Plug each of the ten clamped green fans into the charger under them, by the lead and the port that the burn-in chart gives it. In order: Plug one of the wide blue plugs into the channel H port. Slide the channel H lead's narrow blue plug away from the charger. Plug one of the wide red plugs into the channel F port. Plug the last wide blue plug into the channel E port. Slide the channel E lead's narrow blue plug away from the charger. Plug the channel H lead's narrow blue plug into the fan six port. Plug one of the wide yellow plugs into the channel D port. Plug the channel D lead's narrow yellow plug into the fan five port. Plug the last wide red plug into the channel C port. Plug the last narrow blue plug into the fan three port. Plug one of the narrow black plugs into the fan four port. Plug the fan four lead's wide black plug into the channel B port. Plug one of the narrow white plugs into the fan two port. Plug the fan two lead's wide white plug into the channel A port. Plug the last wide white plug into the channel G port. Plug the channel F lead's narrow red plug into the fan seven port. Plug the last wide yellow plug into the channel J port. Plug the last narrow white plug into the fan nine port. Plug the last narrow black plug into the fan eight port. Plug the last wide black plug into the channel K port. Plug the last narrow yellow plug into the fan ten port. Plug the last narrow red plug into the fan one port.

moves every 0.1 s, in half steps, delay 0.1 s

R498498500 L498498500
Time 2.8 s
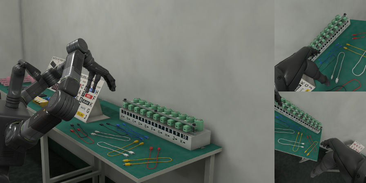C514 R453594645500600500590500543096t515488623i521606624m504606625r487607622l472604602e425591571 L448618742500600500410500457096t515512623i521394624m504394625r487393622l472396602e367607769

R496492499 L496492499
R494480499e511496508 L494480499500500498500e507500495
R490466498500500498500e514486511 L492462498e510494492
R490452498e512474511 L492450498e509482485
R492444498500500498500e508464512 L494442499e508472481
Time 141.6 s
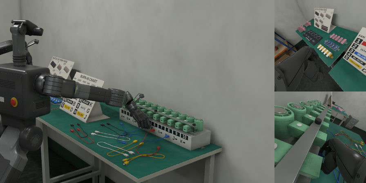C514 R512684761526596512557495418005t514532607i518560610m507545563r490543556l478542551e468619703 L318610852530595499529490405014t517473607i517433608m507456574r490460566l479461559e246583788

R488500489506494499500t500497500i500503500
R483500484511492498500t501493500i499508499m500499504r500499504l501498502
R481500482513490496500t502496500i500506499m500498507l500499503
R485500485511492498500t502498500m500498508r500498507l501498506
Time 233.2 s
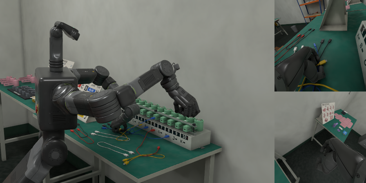C514 R546609596505596529586510450011t517529607i517566608m506543574r490540565l479539560e468582542 L471691768510591540597500475011t517472606i518435606m506457574r490460566l478461559e440605776

hold
hold
Lt500498500
hold
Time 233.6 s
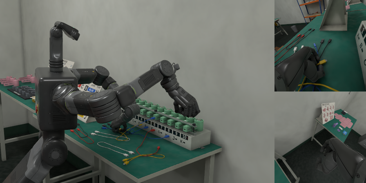C514 R546609596505596529586510450011t517529607i517566608m506543574r490540565l479539560e468582542 L471691768510591540597500475007t517467606i518434606m506457574r490460566l478461559e440605776

Lt500499500
Lt500498500
hold
hold
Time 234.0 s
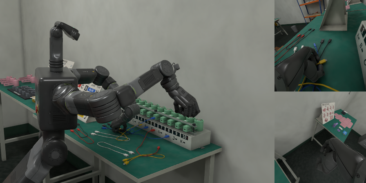C514 R546609596505596529586510450011t517529607i517566608m506543574r490540565l479539560e468582542 L471691768510591540597500475005t517466606i518434606m506457574r490460566l478461559e440605776

Lt500499500
Lt500499500
Lt500499500
Lt500502499i500500501
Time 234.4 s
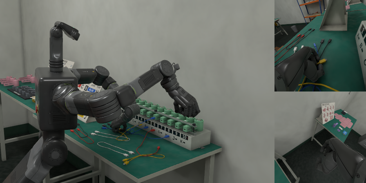C514 R546609596505596529586510450011t517529607i517566608m506543574r490540565l479539560e468582542 L471691768510591540597500475004t517465607i518434606m506457574r490460566l478461559e440605776

Lt500500498i500502500m500500498r500500498l501500499
Lt500499500i500503502m500499500r501500500l500500501
Li499498503m500500501r500500501
Li499497502m500500501r500500501l500500501
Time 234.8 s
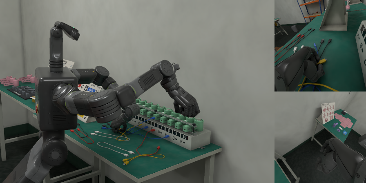C514 R546609596505596529586510450011t517529607i517566608m506543574r490540565l479539560e468582542 L471691768510591540597500475004t517465605i518435605m506457573r490460565l479461559e440605776

Li499497502
hold
Lt500499500
Lt500502499i500500501
Lt500499498i500503501m500500497r500500497l500500498
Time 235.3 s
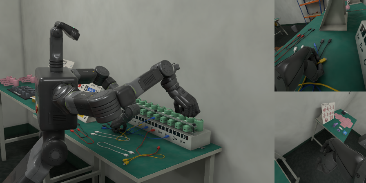C514 R546609596505596529586510450011t517529607i517566608m506543574r490540565l479539560e468582542 L471691768510591540597500475003t518463606i518434606m506457574r490460566l479461560e440605776

Lt501497497i501505500l501500497
Li500504500m500500497r500500497
Li500504500m500500497r500500497l501499497
Lt499504503i499497503m500500503r500500503l500500502
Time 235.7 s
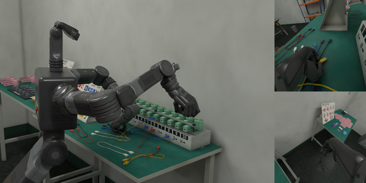C514 R546609596506596529586510450011t517529607i517566608m506543574r490540565l479539560e468582542 L471691768510591540597500475000t518461604i518436605m506456571r490460563l479461557e440605776

Lt499502503
hold
Lt500498501
hold
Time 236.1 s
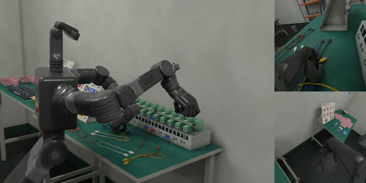C514 R546609596505596529586510450011t517529607i517566608m506543574r490540565l479539560e468582542 L471691768510591540597500475002t517463606i518434606m506457574r490460566l479461559e440605776

Li499498502
hold
Lt500501500
hold
Lt500503500
Lt500502498i500501501r500500499
Lt500499497i500503500m500500497r500500497l500500498
Lt501496497i501505500
Lm500500497r500500497l501500497
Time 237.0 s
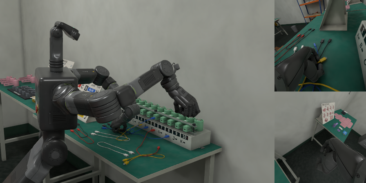C514 R546609596505596529586510450011t517529607i517566608m506543574r490540565l479539560e468582542 L471691768510591539597500475003t518463605i518435605m506457573r490460565l479461559e440605776

Lm500500497r500500497
Li500503500m500500497r500500497l501499498
Lt500499500m500500497r500500497l500500498
Lm500500497r500500497l500500498
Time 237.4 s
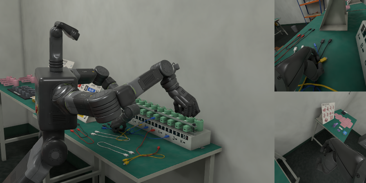C514 R546609596506596529586510450011t517529607i517566608m506543574r490540565l479539560e468582542 L471691768510591540597500475000t519460604i519436605m506456569r490460561l479460556e440605776

Lt500498499i500504500m500500497l500500498
Lm500500497r500499497l500499498
Lm500500497l500499498
Lm500499498
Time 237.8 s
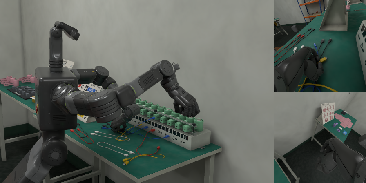C514 R546609596506596529586510450011t517529606i517566608m506543574r490540565l479539560e468582542 L471691768510591540597500475000t519459604i518436605m506456565r490460558l479460553e440605776

Lm500499498r499499499l500499499
Lm500499499l500499499
L502500500r499499499
L502494500r500498499
L502486500
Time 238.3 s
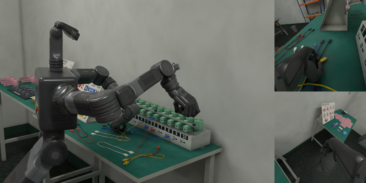C514 R546609596506596529586510450011t517529607i517566608m506543574r490540565l479539560e468582542 L471691768510591540597500475000t519459604i518437605m506455563r490458556l478458551e440605776

L502478500
L500464502t500498499i501503499
L498456502t500498500i501502500
L498458502t499504504i500499503m500501511r500503510l501503509
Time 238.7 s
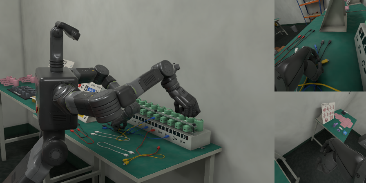C514 R546609596505596529586510450011t517529607i517566608m506543574r490540565l479539560e468583542 L472687768510591539597500474000t519458603i519440605m506455563r490457556l478458551e440603777

L498466502t499501504i500502503
L498480502t499500503i499503502
Lt500497501i500505501m500500503r500500503
Lt500498500i500505500
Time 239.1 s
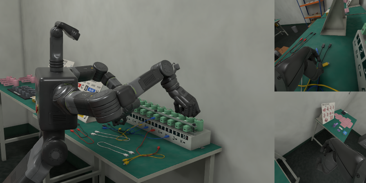C514 R546609596505596529586510450011t517529607i517566608m506543574r490540565l479539560e468582542 L471680768511591539597500474000t518459606i519442608m506456573r490460565l479461559e438599778

Li501505500
Lt500508500i500496499
Lt500513500i499490499
Lt500512500i499489499
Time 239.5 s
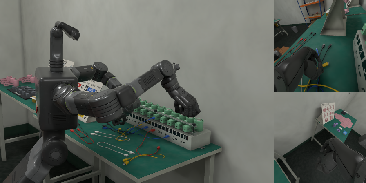C514 R546609596505596529586510450011t517529607i517566608m506543574r490540565l479539560e468582542 L471680768510591539597500475000t518459607i519445609m506457574r490460566l479461560e438599778

Li499493500
hold
hold
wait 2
L498492500
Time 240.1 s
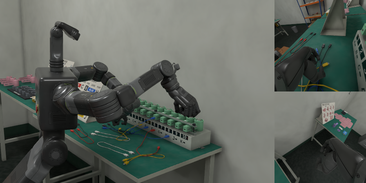C514 R546609596505596529586510450011t517529607i517566608m506543574r490540565l479539560e468582542 L471680768510591539597500475010t518471607i518435608m506457574r490460566l479461560e438599778

L496486497
L494474491496500501500
L493466484492500500500
L494464480489500502500
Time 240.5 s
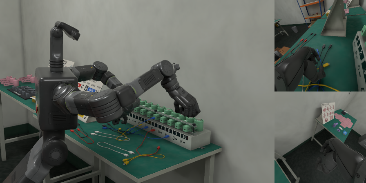C514 R546609596505596529586510450011t517529607i517566608m506543574r490540565l479539560e468582542 L471678767510592539597500475010t518471607i518435608m506457574r490460566l479461560e438598779

L493472482491500502500
L494484489493500503500
hold
hold
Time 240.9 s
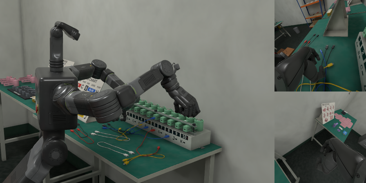C514 R546609596505596529586510450011t517529607i517566608m506543574r490540565l479539560e468582542 L470673763509594533597500474010t518471607i518435608m506457574r490460566l479461560e436595780

hold
hold
hold
L499504514504502499500
L501512525509502498500
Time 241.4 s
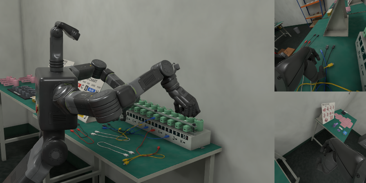C514 R546609596505596529586510450011t517529607i517566608m506543574r490540565l479539560e468582542 L470673763509594533597500474010t518471607i518435608m506457574r490460566l479461560e436595780

L500526529511502496500
L499536524511502496500
L497536514
L498526508
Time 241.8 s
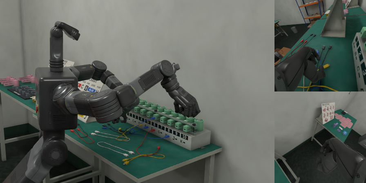C514 R546609596505596529586510450011t517529607i517566608m506543574r490540565l479539560e468582542 L471678768511591539596500473010t518471607i518435608m506457574r490460566l479461560e437597780

L500512502
L498504500
hold
hold
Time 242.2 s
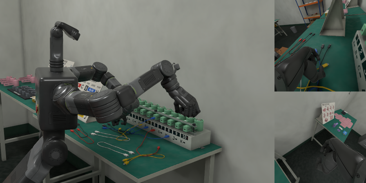C514 R546609596505596529586510450011t517529607i517566608m506543574r490540565l479539560e468582542 L471681769511591540596500473010t518471607i518435608m506457574r490460566l479461560e437599779

hold
L499510504500498500500
L499524506500496500500
L500536508498494500500
L500540508498494500500
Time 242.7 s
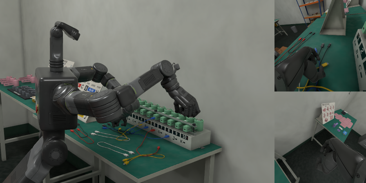C514 R546609596505596529586510450011t517529607i517566608m506543574r490540565l479539560e468582542 L471684769510591540597500475010t518471607i518435608m506457574r490460566l479461560e438601779

L501536506
L499530504500498500500
L500518502
L498512502
